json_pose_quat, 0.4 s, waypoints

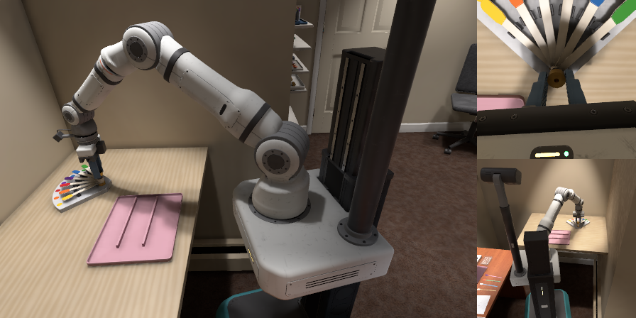R 583 -376 67, 0 0 -100, -9 -100 0, 25. Base. Camera 302 566 615, -20 -84 -51, -97 24 -2
{"arm": {"position": [0.583, -0.376, 0.067], "rotation": [0.001, -0.999, 0.045, 0.000], "gripper": 0.025}, "base": [0.000, 0.000, 0.000]}

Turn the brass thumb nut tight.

{"arm": {"position": [0.584, -0.376, 0.067], "rotation": [0.001, -0.873, 0.488, 0.003], "gripper": 0.000}}
